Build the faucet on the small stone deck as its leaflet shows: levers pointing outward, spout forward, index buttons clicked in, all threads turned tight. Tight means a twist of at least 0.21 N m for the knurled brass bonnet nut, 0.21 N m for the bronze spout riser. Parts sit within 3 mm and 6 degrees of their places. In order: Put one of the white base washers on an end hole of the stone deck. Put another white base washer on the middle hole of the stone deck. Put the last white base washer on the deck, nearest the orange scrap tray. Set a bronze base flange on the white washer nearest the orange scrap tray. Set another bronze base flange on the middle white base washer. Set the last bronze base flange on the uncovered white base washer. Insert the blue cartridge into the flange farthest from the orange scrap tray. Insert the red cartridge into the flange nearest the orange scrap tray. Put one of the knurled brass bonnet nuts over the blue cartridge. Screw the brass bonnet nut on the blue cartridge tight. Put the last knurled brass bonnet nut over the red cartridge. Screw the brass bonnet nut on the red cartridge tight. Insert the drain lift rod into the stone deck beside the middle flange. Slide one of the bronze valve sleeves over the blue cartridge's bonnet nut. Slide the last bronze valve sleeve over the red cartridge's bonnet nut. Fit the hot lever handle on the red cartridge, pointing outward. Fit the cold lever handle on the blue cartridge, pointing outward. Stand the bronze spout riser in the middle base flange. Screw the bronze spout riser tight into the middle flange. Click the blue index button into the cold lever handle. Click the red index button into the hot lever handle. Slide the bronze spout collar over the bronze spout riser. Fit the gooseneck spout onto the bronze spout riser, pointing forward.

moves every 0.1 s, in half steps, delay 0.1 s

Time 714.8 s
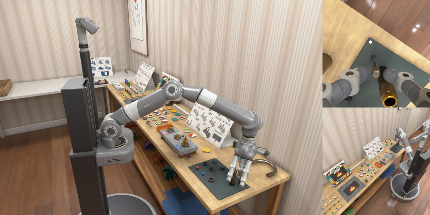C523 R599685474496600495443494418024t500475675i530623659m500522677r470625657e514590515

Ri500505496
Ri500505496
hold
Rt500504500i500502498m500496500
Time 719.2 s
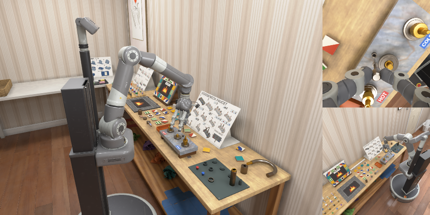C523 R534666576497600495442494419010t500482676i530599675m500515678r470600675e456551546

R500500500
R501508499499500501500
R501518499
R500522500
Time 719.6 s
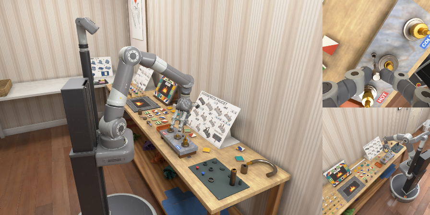C523 R535667576496600495442494419010t500482676i530599675m500515678r470600675e457551547

R500522500
R501526499
R501532499
R500532500
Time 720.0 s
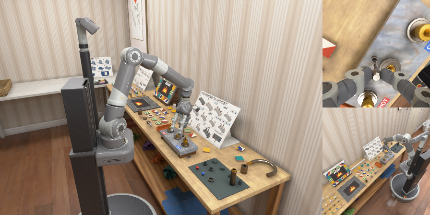C523 R535673576496600495442493419010t500482676i530599675m500515678r470600675e459552549

R500528500
R499516501
hold
R499500499
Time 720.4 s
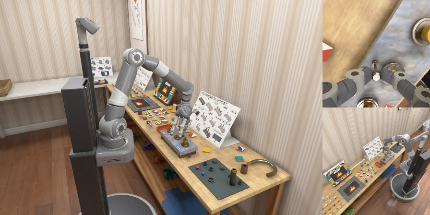C523 R535678576496600495442493419010t500482676i530599675m500515678r470600675e461554551

hold
Rt500507498m500489496
Rt500502499m500496499
Rt500499500m500501500
Rt500498500m500502500
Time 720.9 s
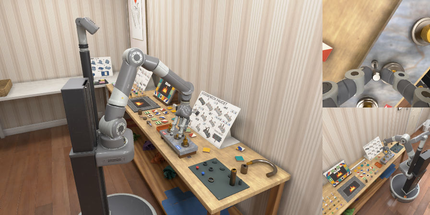C523 R534678576496600495442493419010t500482676i530599675m500515678r470600675e461554551

Rt500497500m500503500
Rt500496500m500504500
Rt500488500i500513492m500512500r500512493
Rt500488500i500519488m500512500r500518488
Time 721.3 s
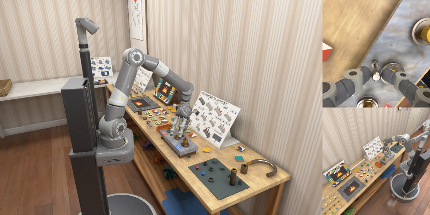C523 R535678576496600495442493419016t500479676i530599675m500519678r470600675e461554551

Ri500519487r500517488
Ri500512491r500510492
Ri500506495r500509492
Rr500508493
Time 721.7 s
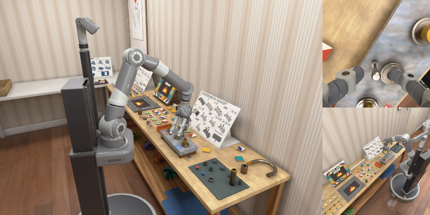C523 R535678576496600495442493419039t500468676i530617664m500530678r470614666e461554551

Ri500505496r500508493
Ri500505496
R500496500i500504496r500507494
R500476500
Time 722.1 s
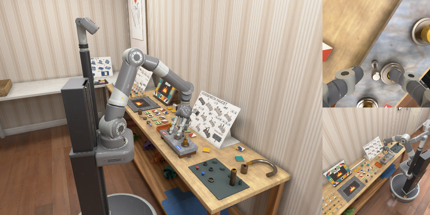C523 R535678576496600495442493419040t500467676i530622660m500531678r470619662e461554551

R497452503500498500500i500503497
R485438513500486500500i500503497r500504496
R467438527500472500500
R451452542500458500500r500503497
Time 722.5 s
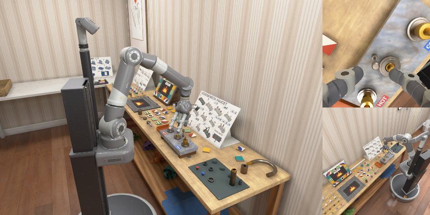C523 R533669578496600495446494416040t500467676i530621660m500531678r470622659e457551547

R440474551501448499500i500503497r500504496
R437506554503446500500
R441528549501450501500
R455536540500460500500i500503497
